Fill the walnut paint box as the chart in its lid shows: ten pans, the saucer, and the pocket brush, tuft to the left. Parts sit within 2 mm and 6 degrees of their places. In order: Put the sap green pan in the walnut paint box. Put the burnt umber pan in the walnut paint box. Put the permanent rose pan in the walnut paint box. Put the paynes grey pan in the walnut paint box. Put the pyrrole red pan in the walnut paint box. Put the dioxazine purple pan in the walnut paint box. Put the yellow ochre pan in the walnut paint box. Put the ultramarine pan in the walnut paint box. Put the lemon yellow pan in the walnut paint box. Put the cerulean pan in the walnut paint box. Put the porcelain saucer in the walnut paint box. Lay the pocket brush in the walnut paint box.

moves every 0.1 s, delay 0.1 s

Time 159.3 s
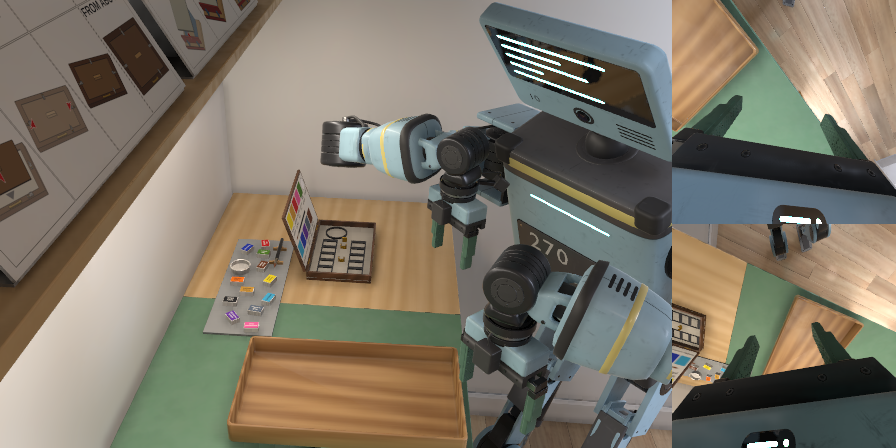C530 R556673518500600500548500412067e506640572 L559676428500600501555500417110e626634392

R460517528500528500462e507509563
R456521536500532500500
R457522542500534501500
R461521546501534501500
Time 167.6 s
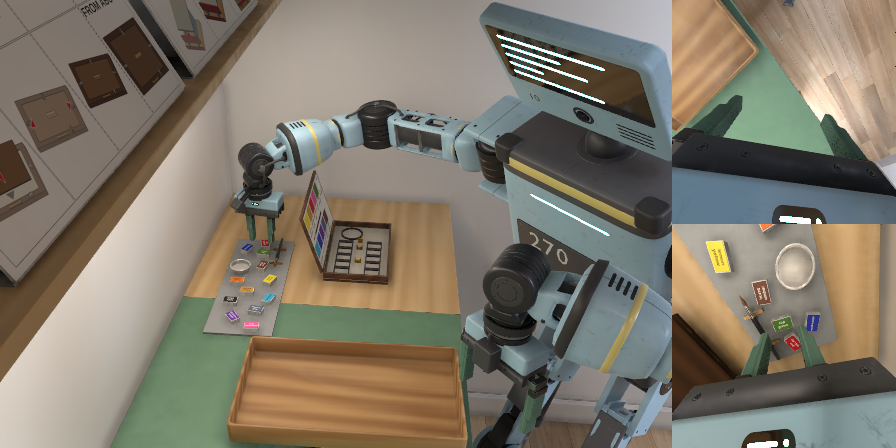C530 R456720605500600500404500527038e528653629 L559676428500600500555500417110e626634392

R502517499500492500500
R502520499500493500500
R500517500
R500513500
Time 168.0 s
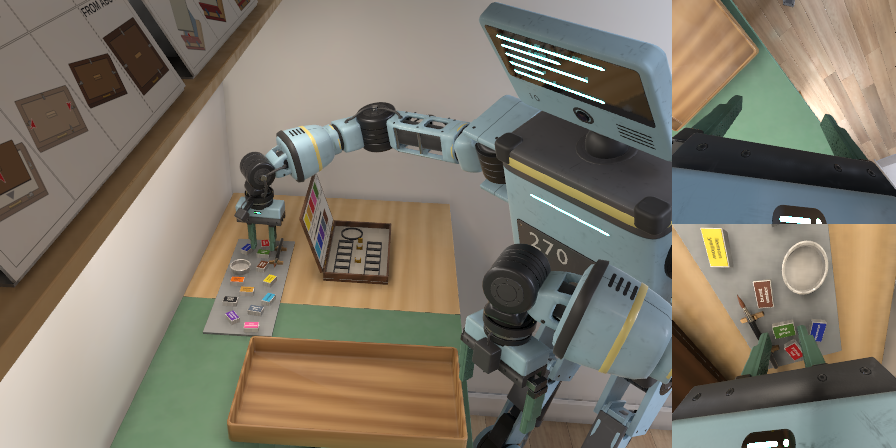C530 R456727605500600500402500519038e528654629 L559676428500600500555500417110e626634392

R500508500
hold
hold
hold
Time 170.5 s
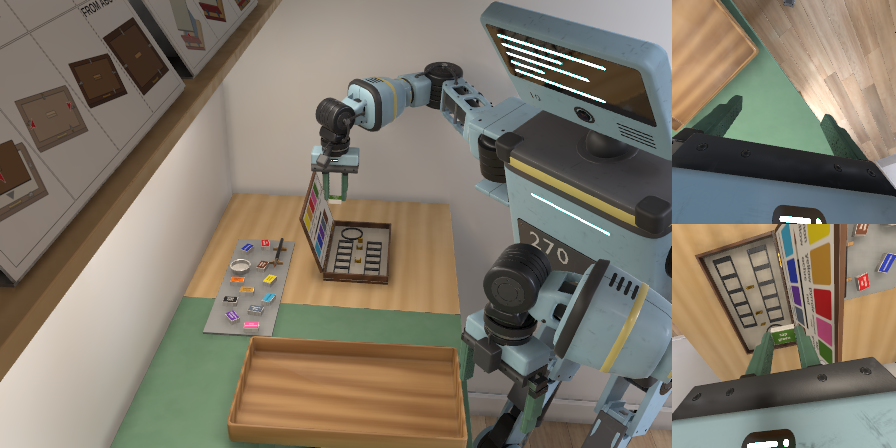C530 R502695614499600501401499511031e568636653 L559676428500600501555500417110e626634392

R514553506500499500500e503501501
R508543504
R504532502
R502521502
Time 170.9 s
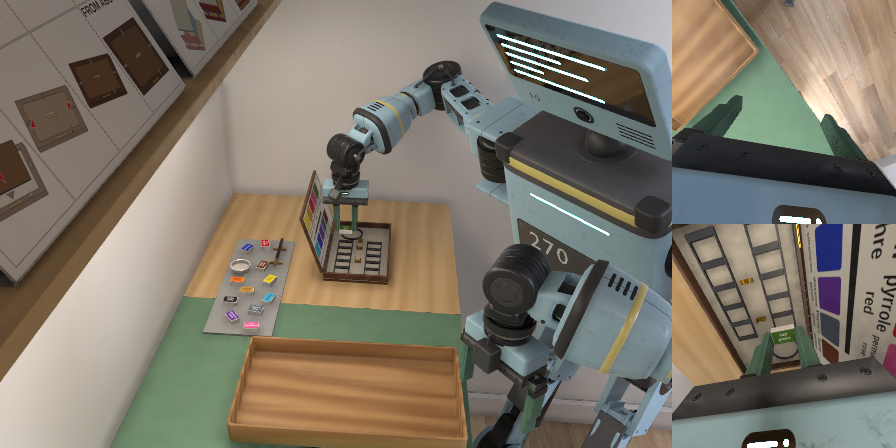C530 R508719616500600501401500510031e570637654 L559677428500600501555500417110e626634392

R501513501
R500507500
R500503500
R500501500
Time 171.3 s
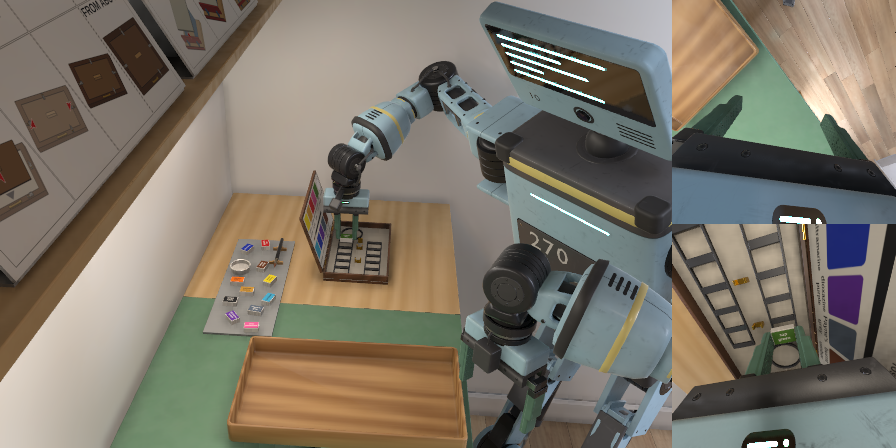C530 R509726617500600501401500510031e568637653 L559676428500600500555500417110e626634392

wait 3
R499501500
R498503500
R498506500
R500509500
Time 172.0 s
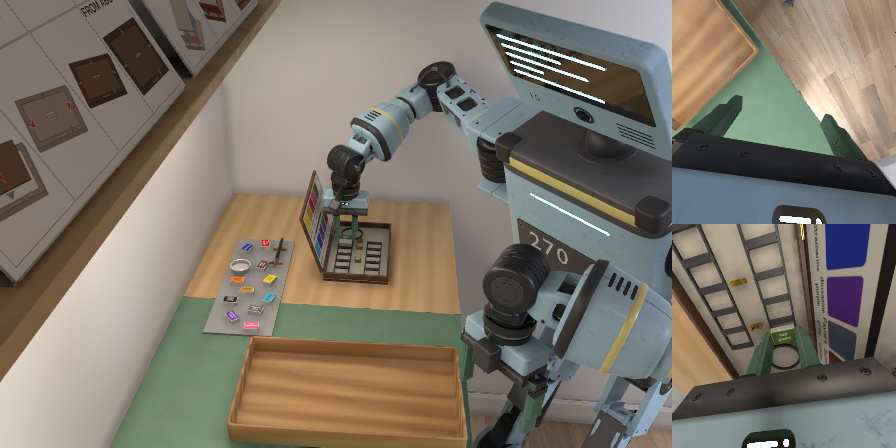C530 R508727617500600500401500510031e567637653 L559676428500600500555500417110e626634392

R500508500
R500506500
R500504500
R500503500
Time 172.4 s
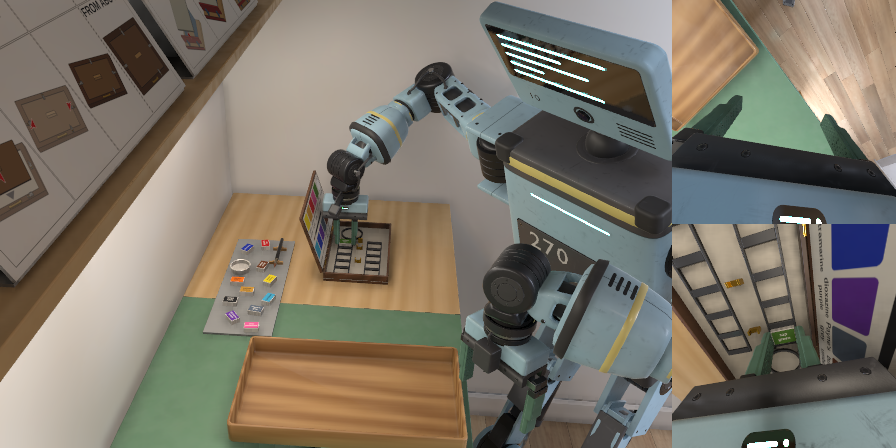C530 R508729617500600500401500510031e566638653 L559676428500600500555500416110e626634392

hold
hold
R500503500499500500510
R500503500499500500506
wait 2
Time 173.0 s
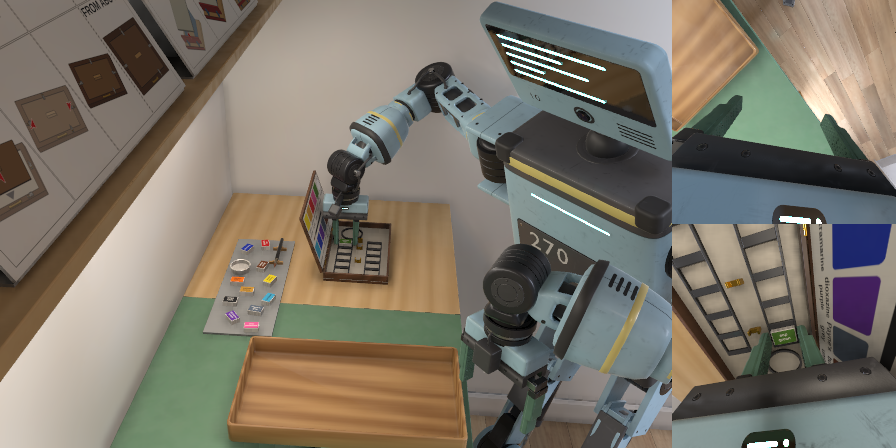C530 R508730617500600500401500510037e566638653 L559676428500600501555500417110e626634392

R500497500
R500492500
R499484500500501500500e507500502
R499475498500503500500e510500503
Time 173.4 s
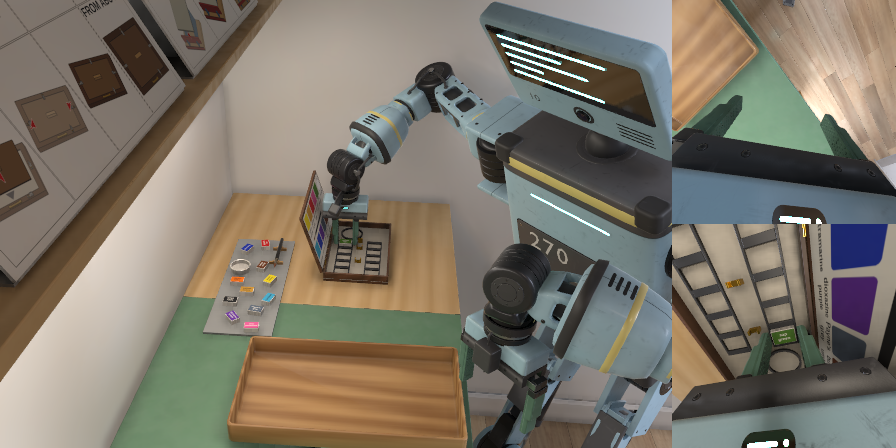C530 R508729617500600500401500510037e566637653 L559676428500600500555500417110e626634392

R498467496500508500500e509498502
R495459493501514500500e505497501
R492454489500520500500e501499500
R490451487500525500500e496501499
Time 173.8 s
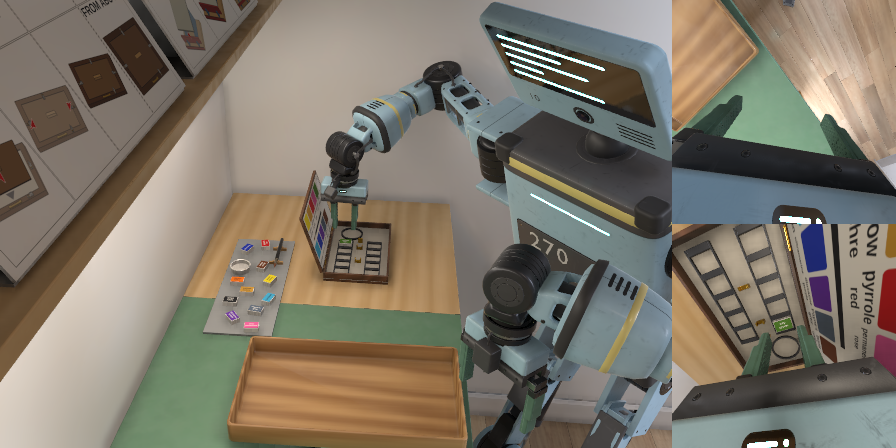C530 R507715615500600500402500522037e570637654 L559676428500600500555500417110e626634392

R487452486500529500500e488502497
R483454484500531500500e481503495
R478460484500532500500e473504491
R470468484501533500500e465507487
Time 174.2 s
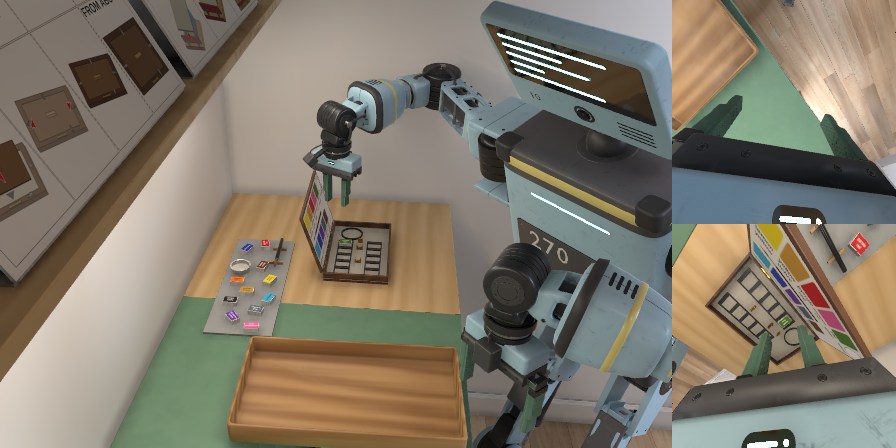C530 R502694610500600500420500559037e566637653 L559676428500600500555500417110e626634392

R462478484501533500500
R456489484501532500500
R454502485501531501500
R454514485501530501500
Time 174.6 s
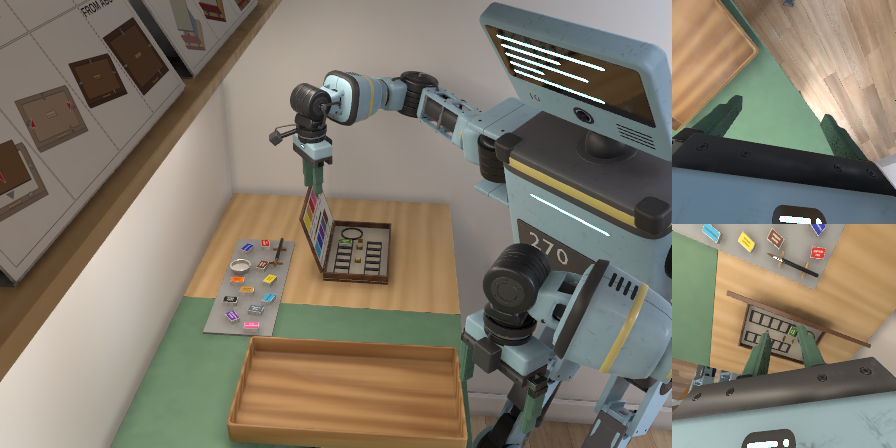C530 R486683603501600500457500590037e549641646 L559676428500600500555500417110e626634392

R458526485500528501500
R463537485500526501500
R467544486501525501500
R471549487501523501500
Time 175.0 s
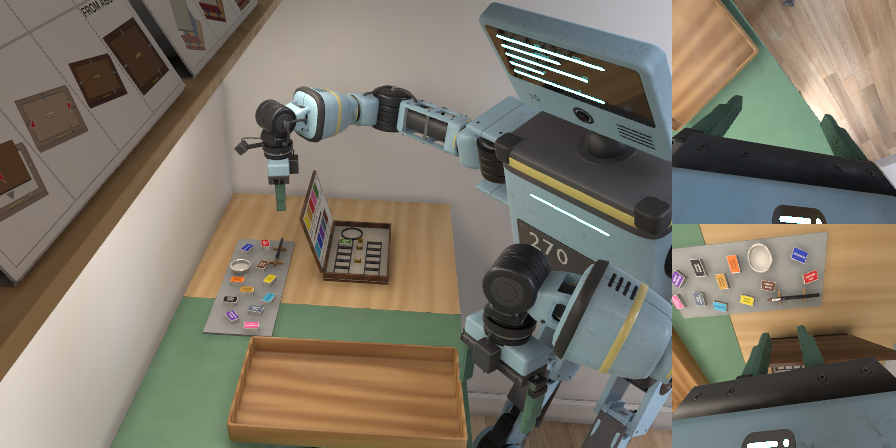C530 R468693597501600499499501600037e534646636 L559676428500600500555500417110e626634392

R477548489501519501500
R483545492501514501500e488510484
R489538495501509502500e491508488
R493529497500505502500
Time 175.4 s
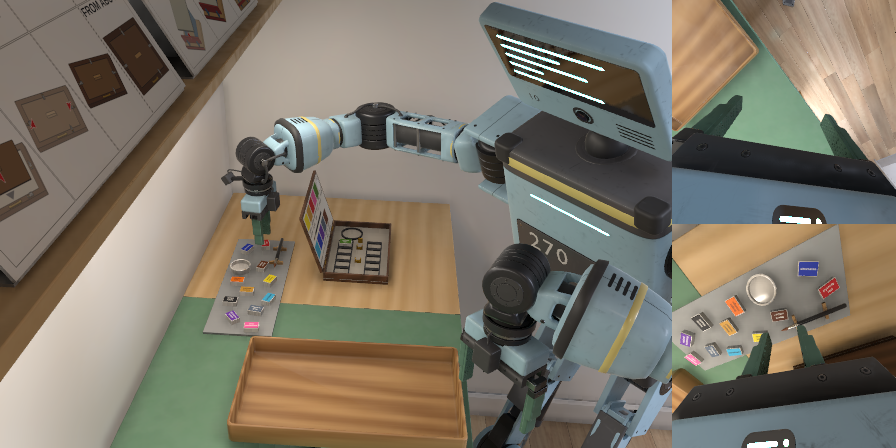C530 R457713592501600500528500596037e526653627 L559676428500600500555500417110e626634392

R497521499
R499511500
R500505500
hold
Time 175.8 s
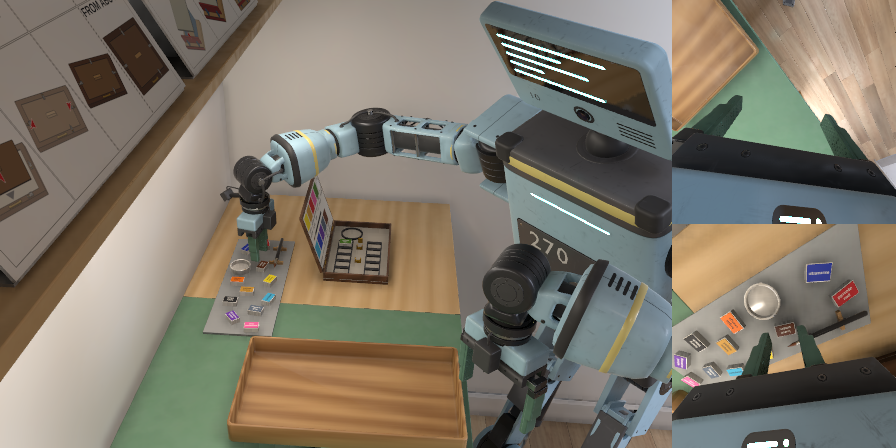C530 R455722591500600500533500595037e524655624 L559676428500600500555500417110e626634392

hold
hold
R500506501
R499512501
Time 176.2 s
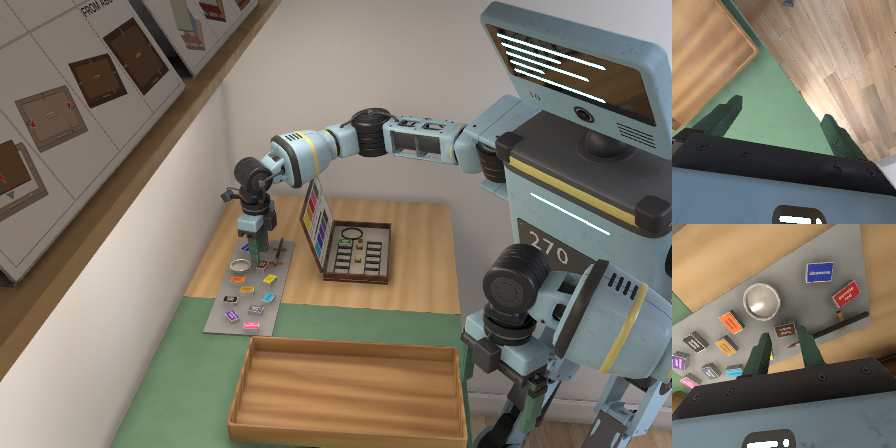C530 R455723591500600500532500595037e524655624 L559676428500600500555500417110e626634392

R500515501
R500514500
R500510500
R500506500
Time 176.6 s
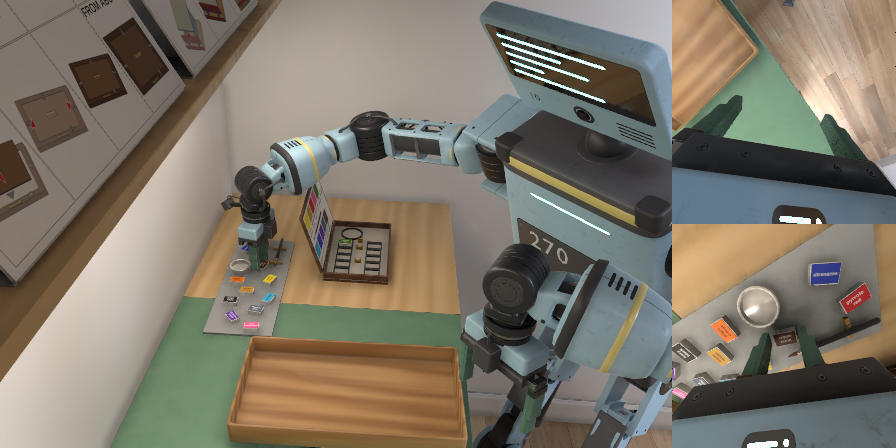C530 R455729591500600500532500595037e524657623 L559676428500600500555500417110e626634392

R500503500
hold
R500500500
hold
R500500500500500500463
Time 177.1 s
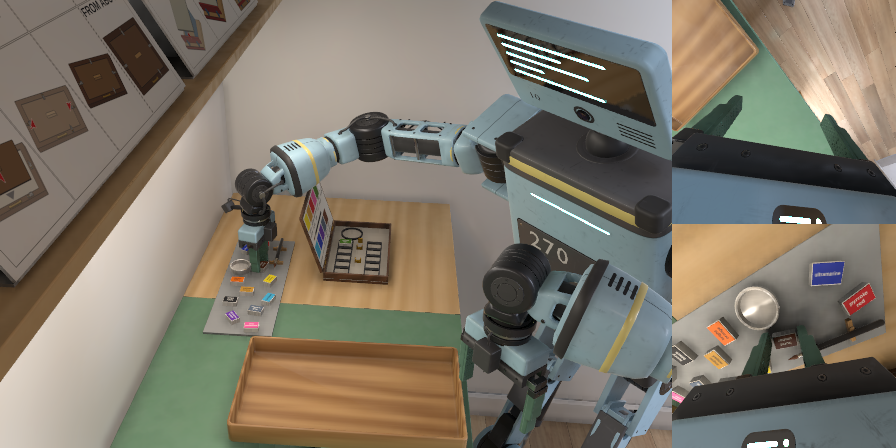C530 R455730591500600500532500595037e524658623 L559676428500600500555500417110e626634392

hold
hold
hold
R500499500
R500494500
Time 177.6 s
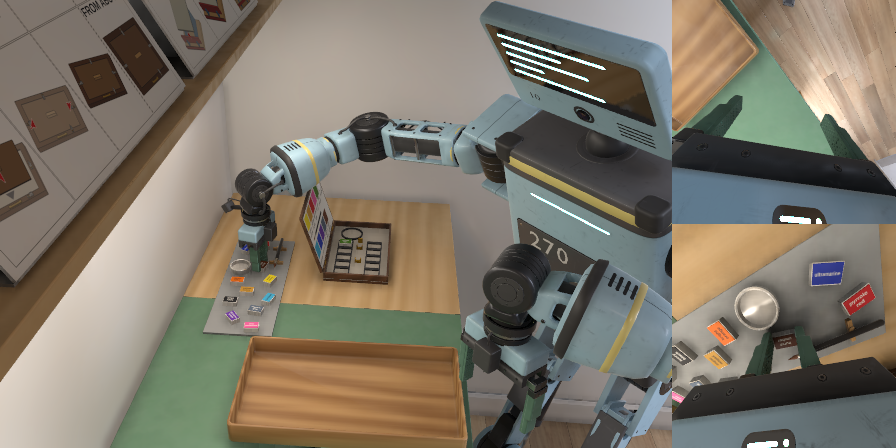C530 R455730591500600500532500595031e524658623 L559676428500600500555500417110e626634392

R500488500
R501480501500498500500
R503472502501496499500
R508463504500493499500
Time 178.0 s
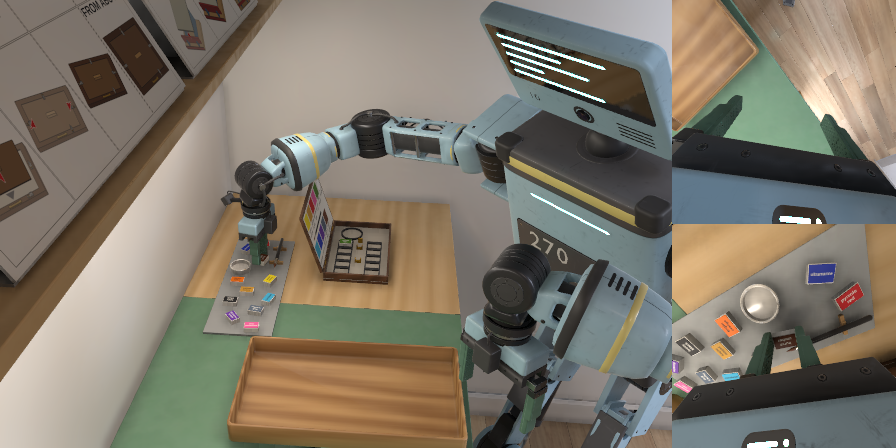C530 R456723591500600500530500595031e525656624 L559676428500600500555500417110e626634392

R512456506500489500500
R517451509500484500500
R521450510500480499500
R525451511499478498500
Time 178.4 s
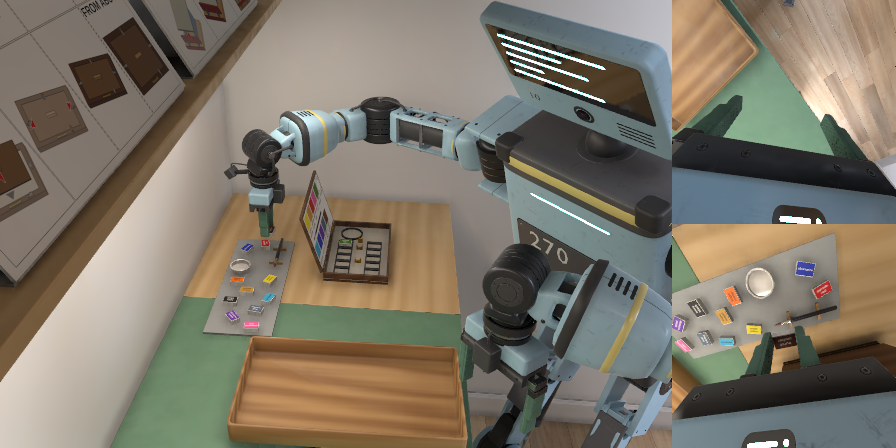C530 R462704594499600501511500599031e529650631 L559676428500600501555500417110e626634392

R528455512499477498500
R532461513500475499500
R537469513500473499500
R543482513499471499500
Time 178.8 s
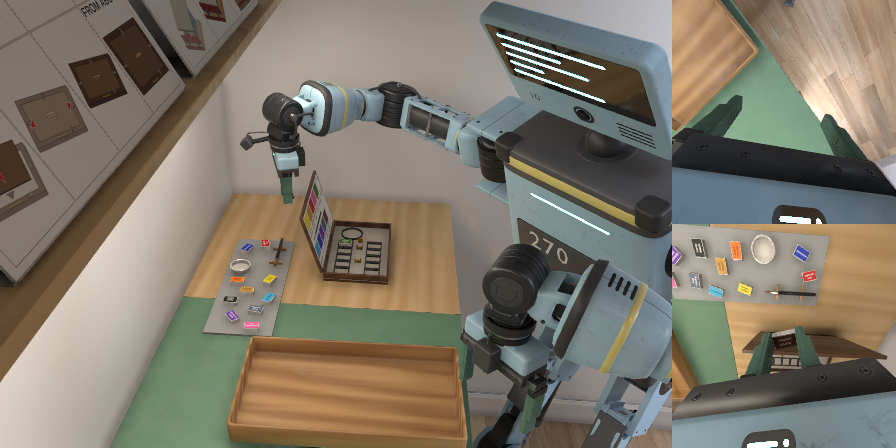C530 R475685600499600501475499597031e538644639 L559676428500600501555500417110e626634392

R546495512499471499500e539490524
R546509512499471498500e541493522
R544520512499471498500e541493519
R542528511499472499500e540492515
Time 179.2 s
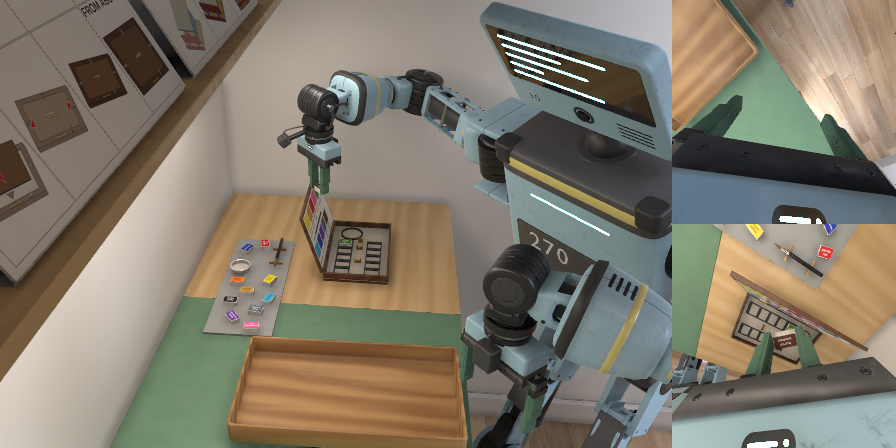C530 R495685605500600500436499577031e555639649 L559676428500600501555500417110e626634392

R540533511500474499500e538492512
R538536511500474499500e537494510
R536538510499475499500
R534540510499476499500
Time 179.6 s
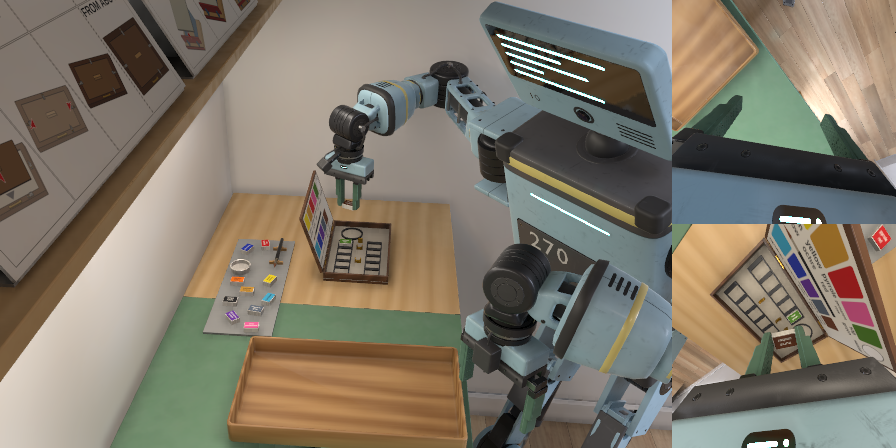C530 R512700609500600501411500545031e572636654 L559676428500600501555500417110e626634392

R531541509500478500500
R525538507500482500500e515498502
R519534506500486500500e508501501
R512528504500491500500e501502500
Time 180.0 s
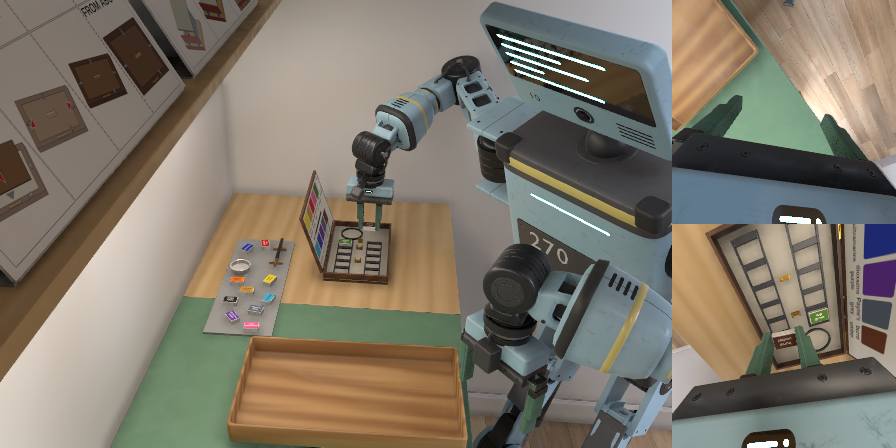C530 R524717613500600500401500517031e582634655 L559676428500600501555500417110e626634392

R506522502500496500500
R502516501
R501511500
R500507500
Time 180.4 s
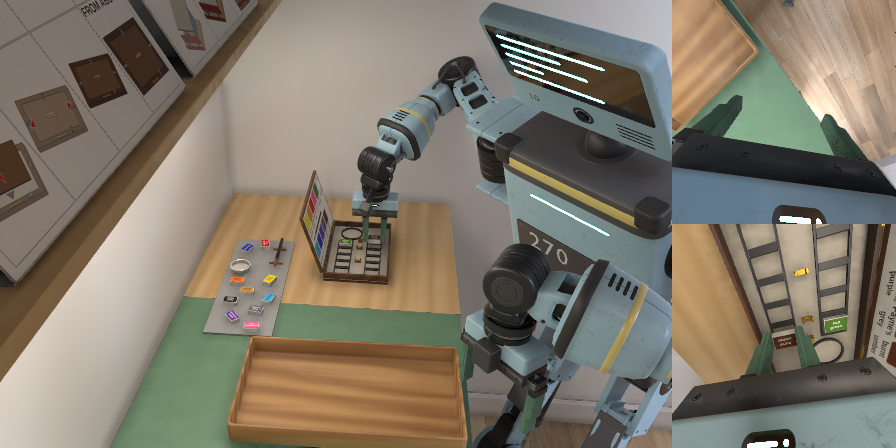C530 R526726613500600500401500511031e581635655 L559676428500600500555500417110e626634392

hold
hold
R500500500
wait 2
R500501500
R501502500
R501503500
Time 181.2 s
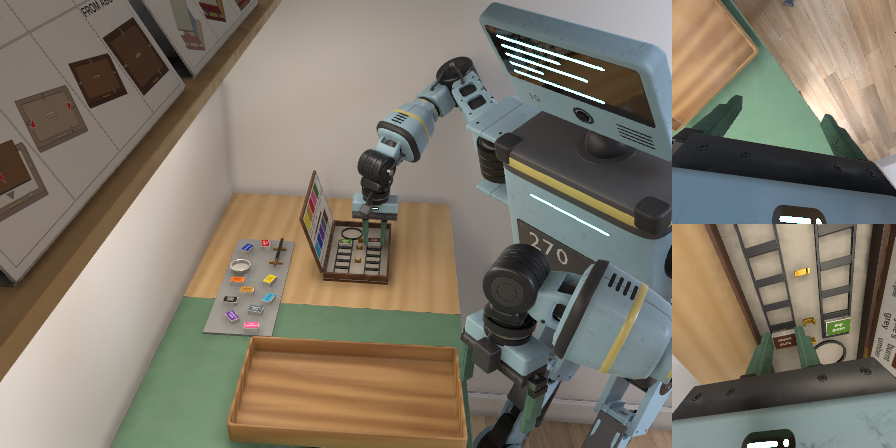C530 R526728613500600500401500511031e580635655 L559676428500600500555500417110e626634392

R500503500
R499504500
R500505500
R500504500
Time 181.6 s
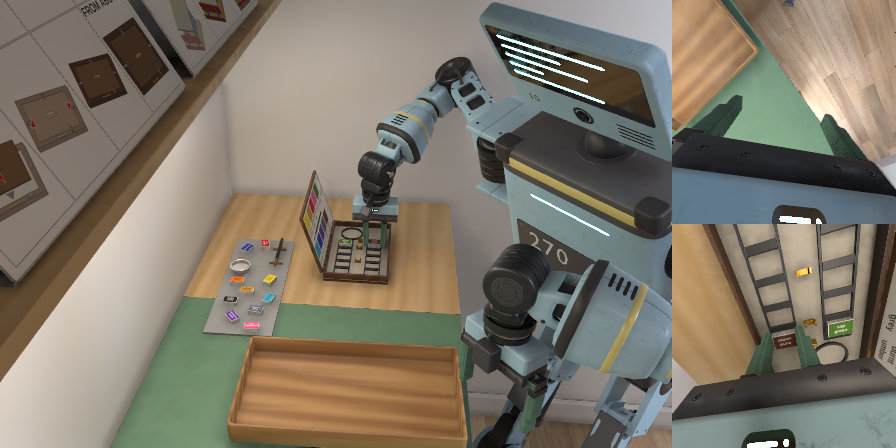C530 R527729613500600500401500511031e579635655 L559676428500600500555500417110e626634392

R500502500
hold
hold
R500502500500500499510
R500502500500500499506
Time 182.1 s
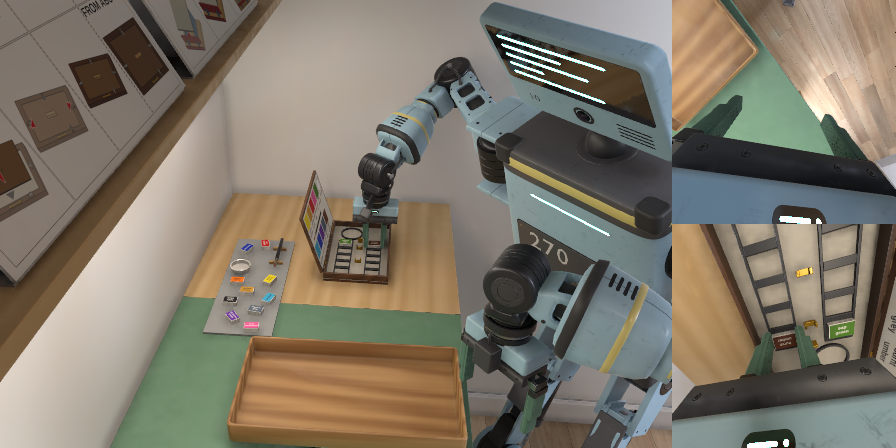C530 R527730613499600500401499511031e578635655 L559676428500600500555500417110e626634392

hold
hold
R499498501
R499493500
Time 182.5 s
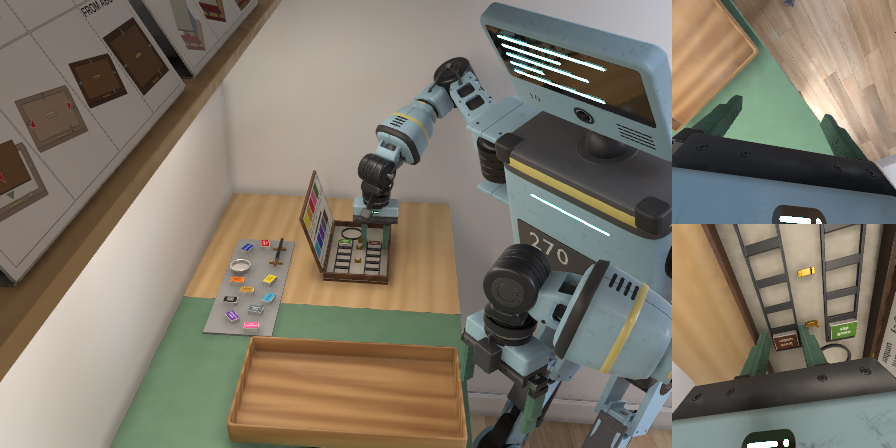C530 R527730613500600500401500511040e578635655 L559676428500600501555500417110e626634392

R498485498
R495477493e506500502
R490472483
R481472471500499500500
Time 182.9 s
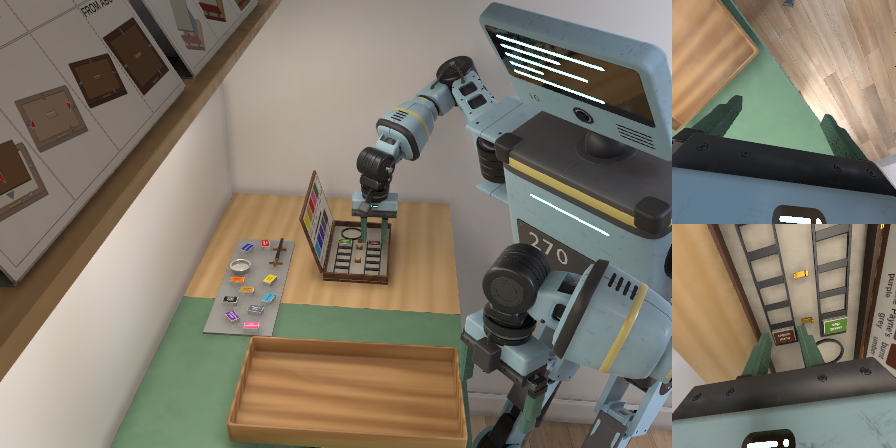C530 R526724612500600500401500511037e580635655 L559676428500600500555500417110e626634392

R473474460500498500500
R468476452500497500500e450516488
R465479448500497500500e443519482
R464481447500497500500
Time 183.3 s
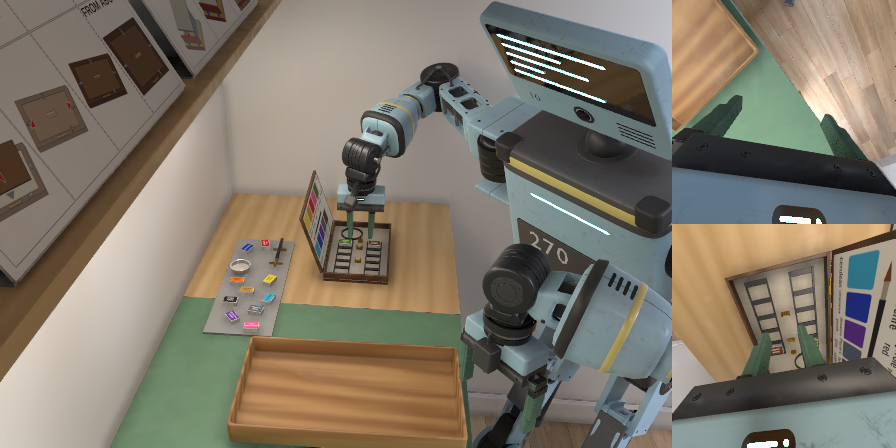C530 R515712596500600500400500508037e565639653 L559676428500600500555500417110e626634392

R462486448500496500500
R460492449499496500500
R458498451499497500500
R457505452500497501500
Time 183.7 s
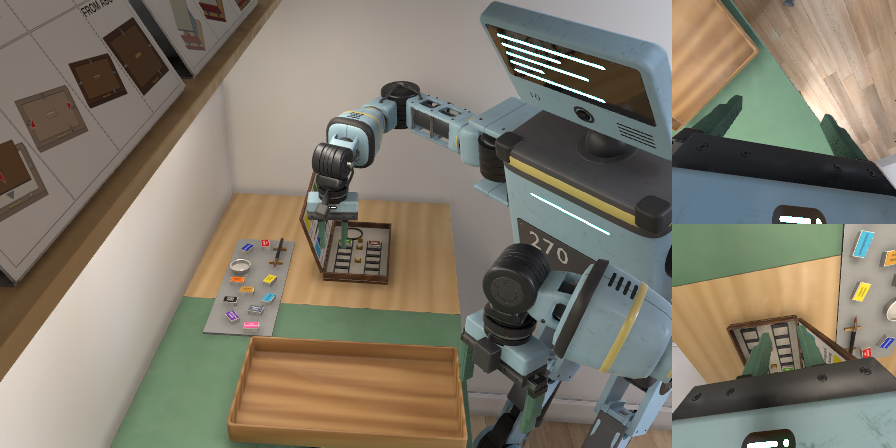C530 R499706574500600500400500503037e539646640 L559676428500600500555500417110e626634392

R456510453500497501500
R455514455500497501500e463511449
R455517457500496501500e469509449
R455518458500496501500e473510446
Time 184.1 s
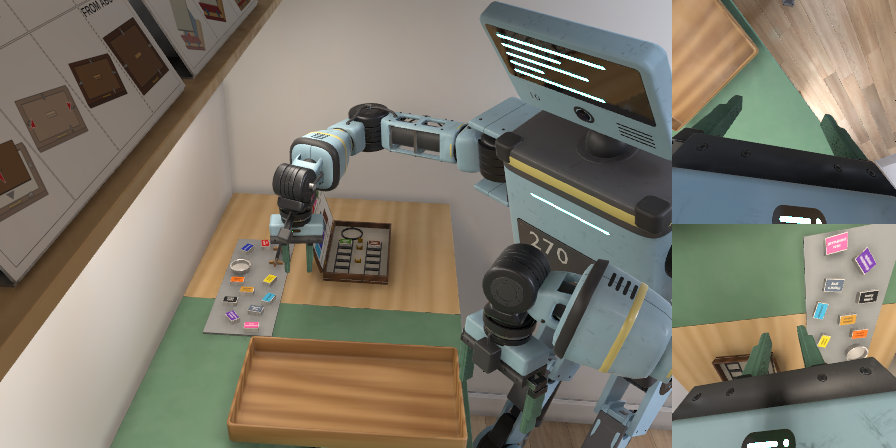C530 R479709554501600500400501498037e520652619 L559676428500600500555500417110e626634392

R459519461500497501500
R465518467500498501500
R473517476500498501500
R481516485
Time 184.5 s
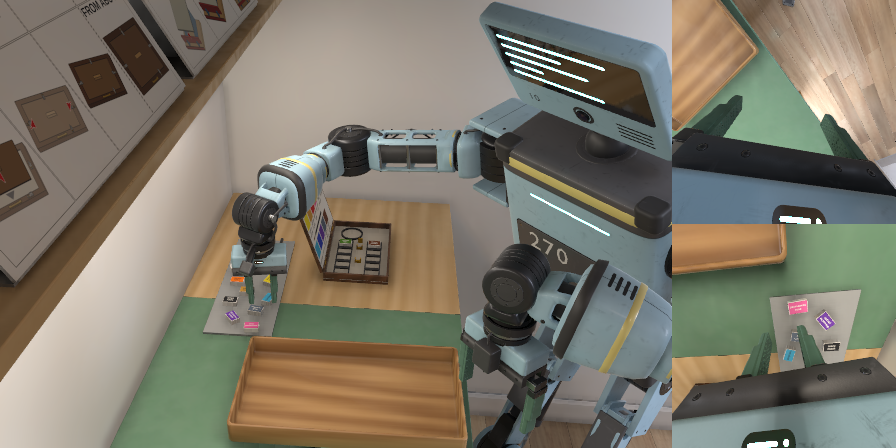C530 R462716536501600500400501494037e510656596 L559676428500600500555500417110e626634392

R488513492
R495509498
R499505501
hold
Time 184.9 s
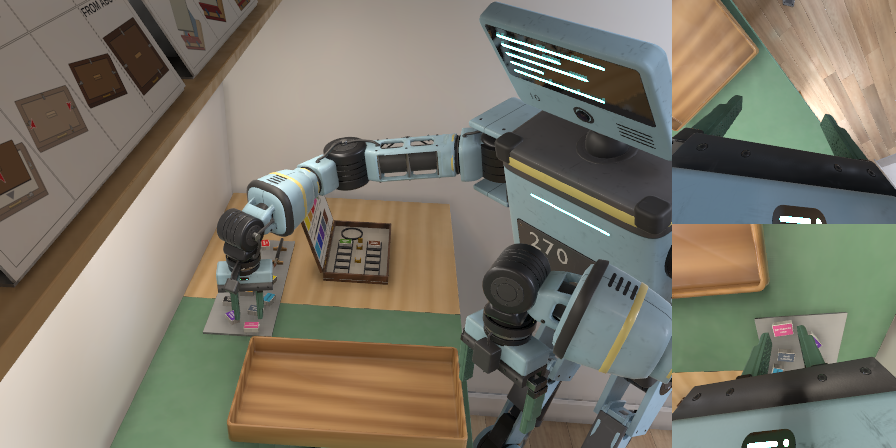C530 R456722531500600500400500493037e509659588 L559676428500600500555500417110e626634392

hold
hold
R501507503500504500505
R502513506500507500500
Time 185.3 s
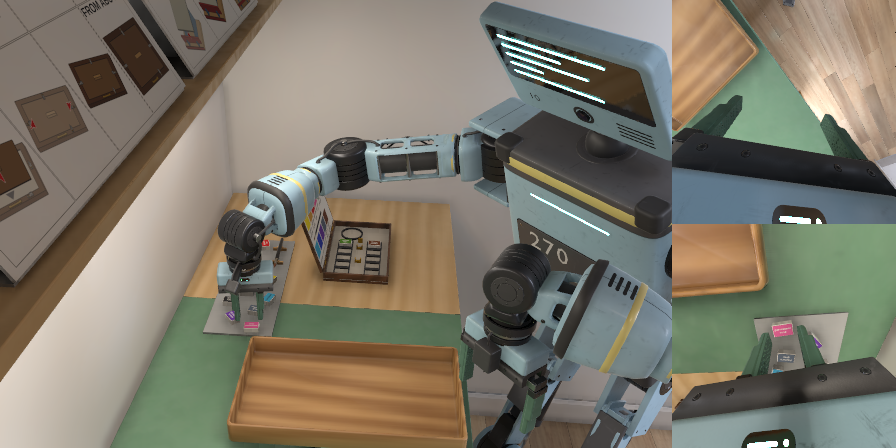C530 R456722532500600500400500494037e509659588 L559676428500600500555500417110e626634392

R502515505500505500500
R500513502
R500510500
R500506499
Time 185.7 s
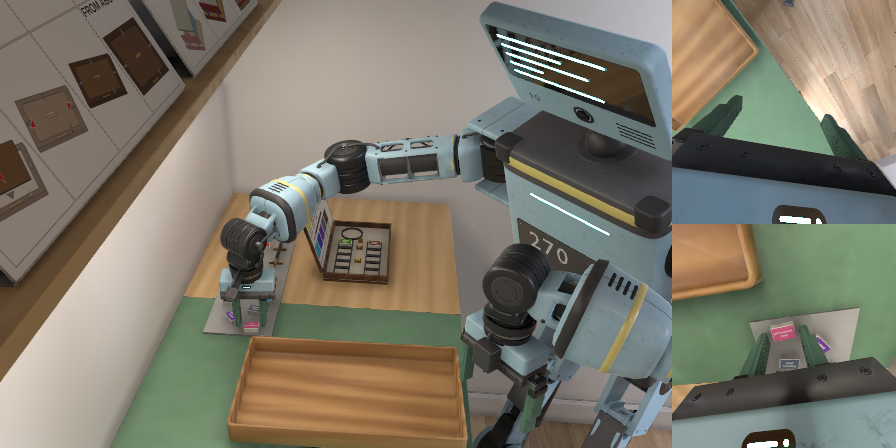C530 R457729534500600500400500500042e509661589 L559676428500600500555500417110e626634392

hold
R500501500
hold
hold
R500500500500500500460
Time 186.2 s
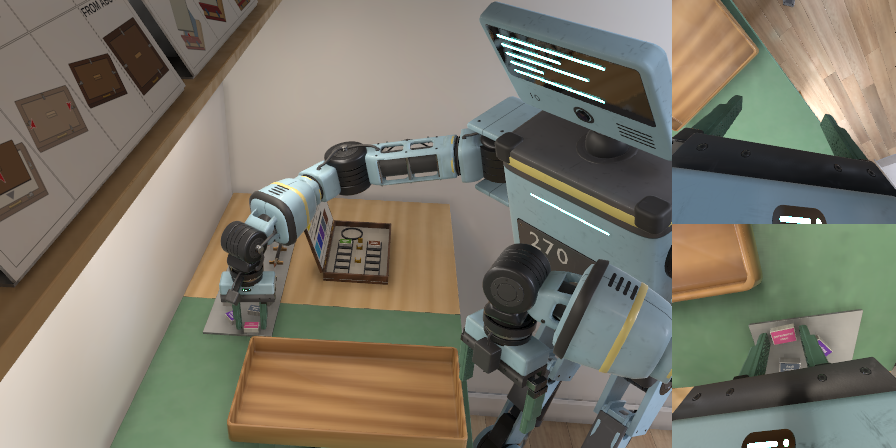C530 R457730533500600500400500500042e509662589 L559676428500600500555500417110e626634392

R500500500500500500460
R500500500500500500461
hold
R500497500
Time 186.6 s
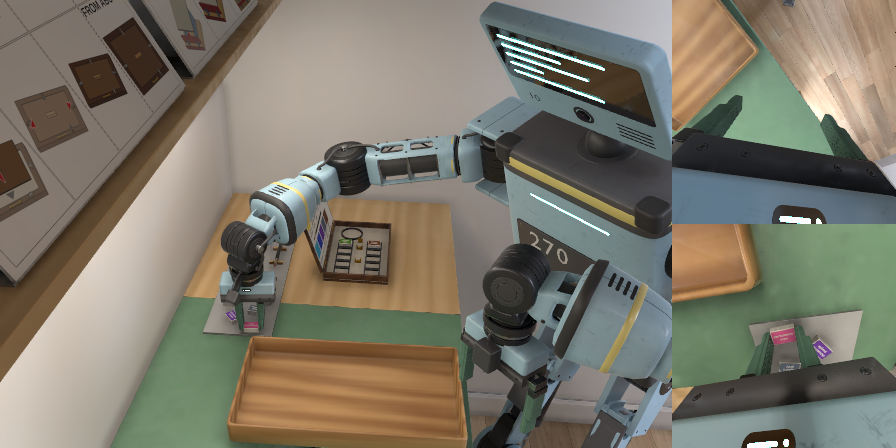C530 R457730533500600500400500500031e509662589 L559676428500600500555500417110e626634392

R500492500
R502484502
R507476507
R515470516500501500500
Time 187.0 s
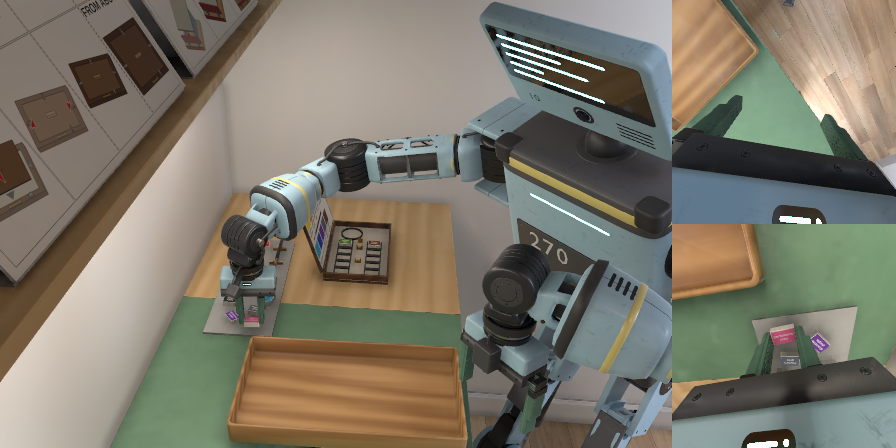C530 R457726534500600500400500500031e509660590 L559676428500600501555500417110e626634392

R525467525500502500500
R535468534
R542471541500502499500
R545475545
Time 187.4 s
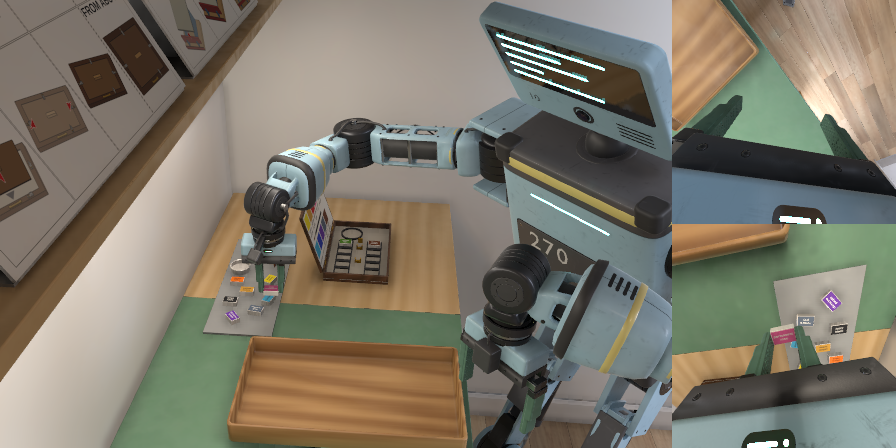C530 R470711546499600500400499502031e514654607 L559676428500600501555500417110e626634392

R546480546500502499500
R547486549500503499500
R546491551
R541498555500502498500
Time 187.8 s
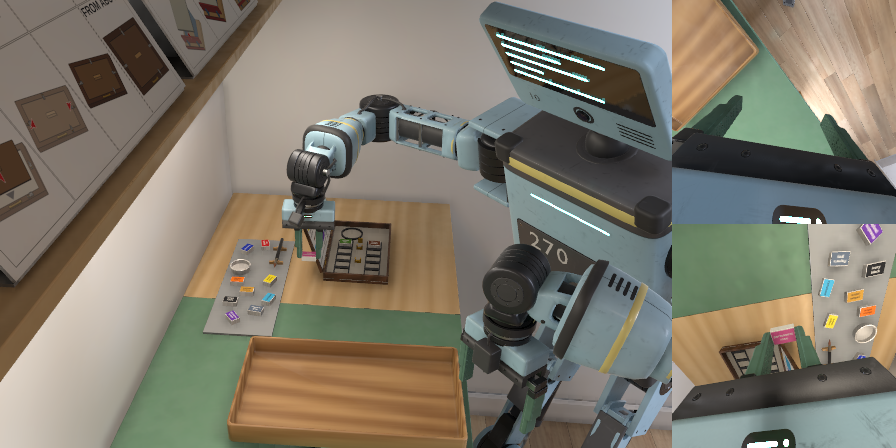C530 R490703566499600500400499505031e529649630 L559676428500600501555500417110e626634392

R534508559500503498500e554487542
R526518561
R519525560500502500500
R514530554501502500500
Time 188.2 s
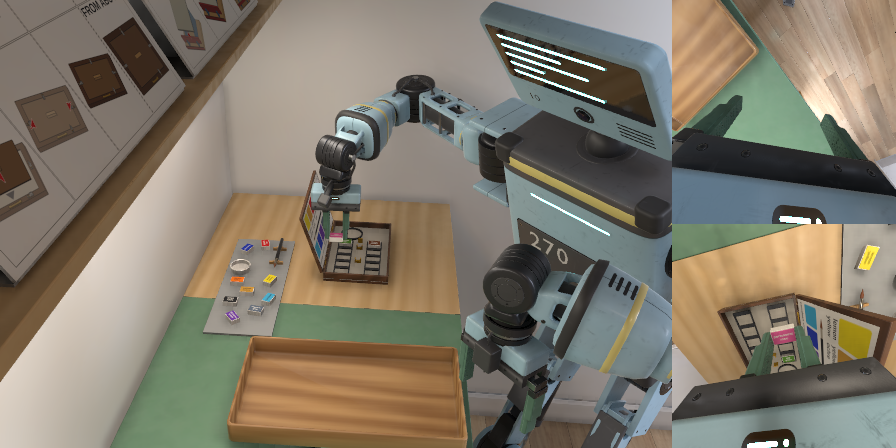C530 R504708591500600499400500508031e552643648 L559676428500600501555500417110e626634392

R509532544501502500500
R506529532
R503524520
R502519509
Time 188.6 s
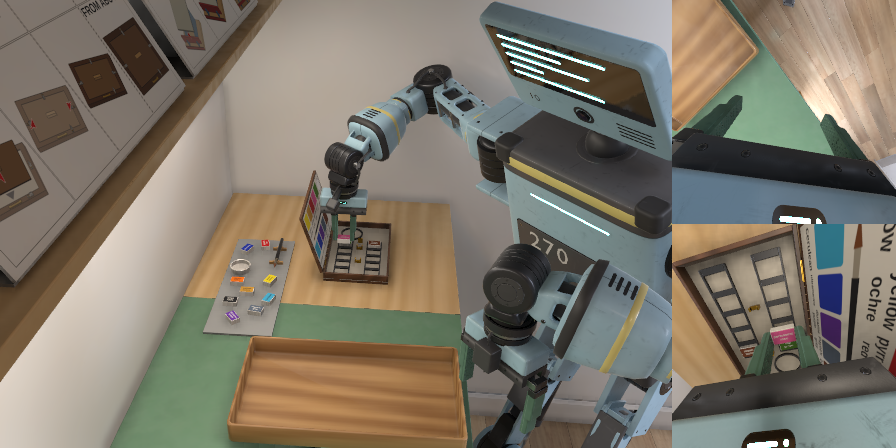C530 R507722608500600500401500511031e564639652 L559676428500600501555500417110e626634392

R501515503
R500509501
R500504500
hold
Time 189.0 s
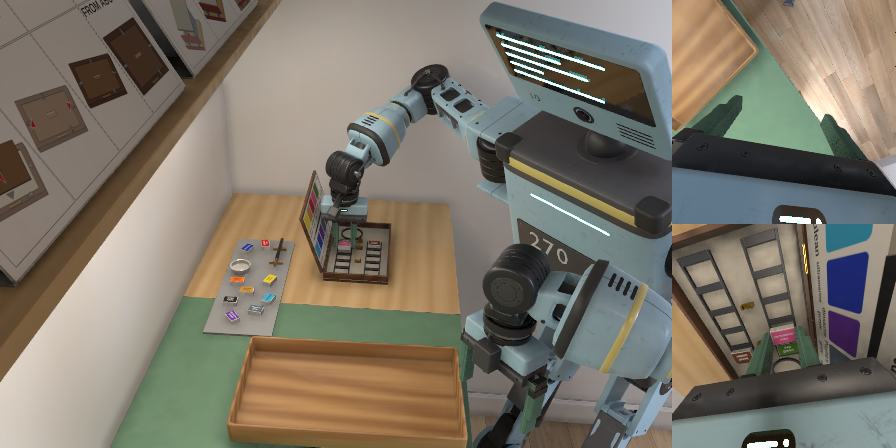C530 R508727610500600500401500511031e563639652 L559676428500600500555500417110e626634392

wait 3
R500501499
R500503499
R500504500
R500504500
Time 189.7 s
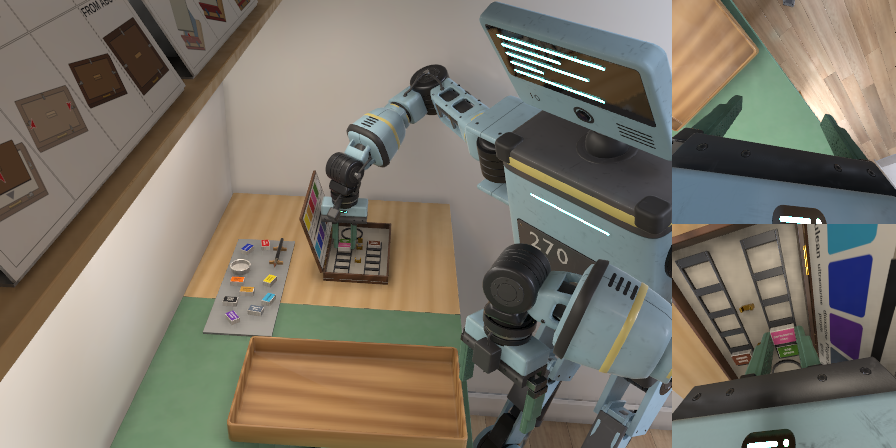C530 R508728609500600500401500511031e563639652 L559676428500600500555500417110e626634392

R500504500
R500505500
R500504500
R500505500
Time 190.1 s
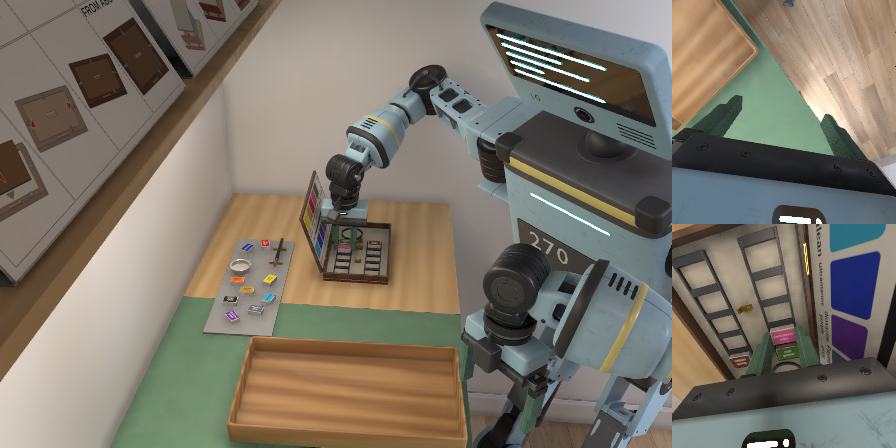C530 R508729610500600500401500511031e562639652 L559676428500600500555500416110e626634392

Re501504501
hold
hold
hold
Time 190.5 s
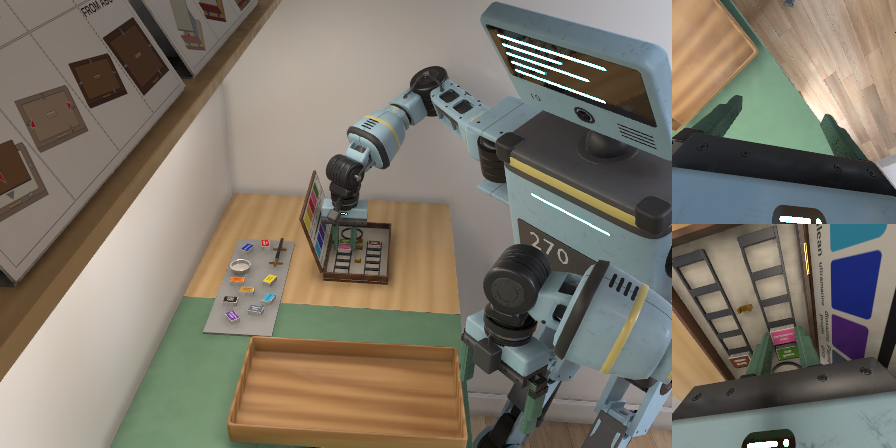C530 R508729610499600500401499511031e563640652 L559676428500600501555500417110e626634392

R500502500
R501501500
R501502500
R500503500
R500504500
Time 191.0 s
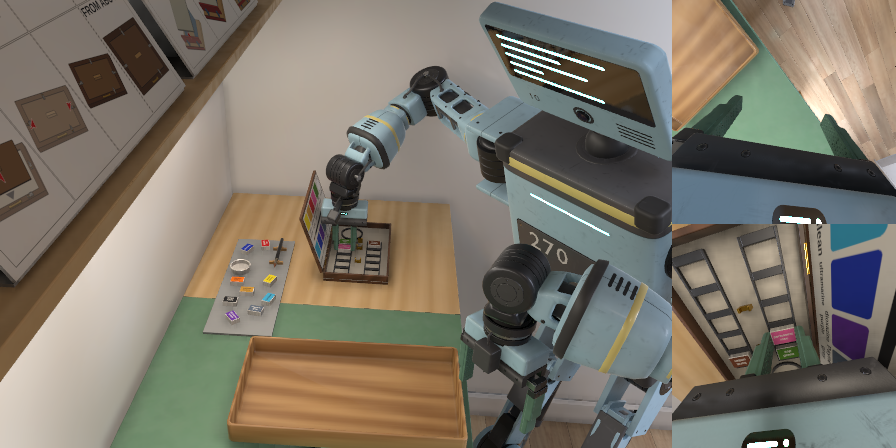C530 R508729610500600500401500511031e563640652 L559676428500600500555500417110e626634392

R500504500
hold
hold
R500503500500500500510
R500503500500500500506
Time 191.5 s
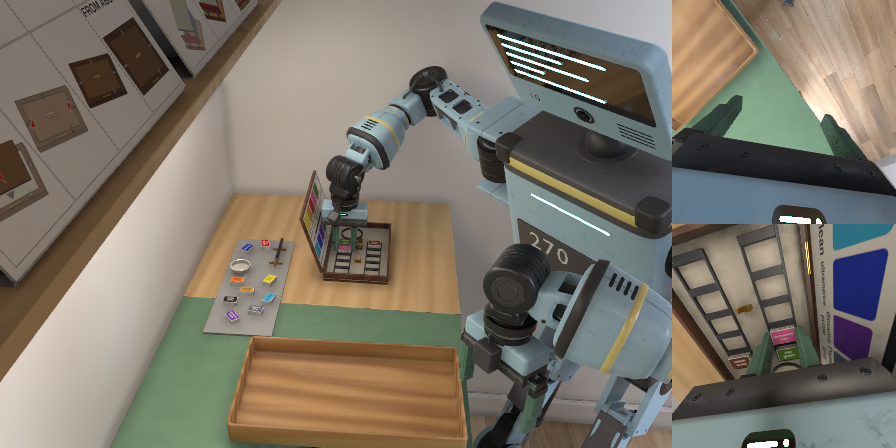C530 R508730610500600500401500511032e562640652 L559676428500600500555500417110e626634392

hold
hold
R500497500
R500492500
